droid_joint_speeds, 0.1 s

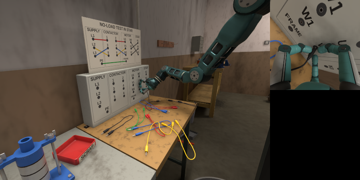R joints 27 27 70 44 -81 11, 667 -155 114, 88 -4 -47, 24 -82 52, 20, tips 0 -19 136, 15 9 136, -16 9 136. Torso joints 677. Base. Camera 147 667 381, 55 -79 -27, -82 -57 -4

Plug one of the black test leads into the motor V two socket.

[0.04, -0.06, 0.04, 0.09, 0.01, -0.05, 0.86, 0.000, 0.000, 0.000, 0.000, 0.000, 0.000, 0.000, 0.000, 0.000, 0.000, 0.000, 0.000, 0.00]
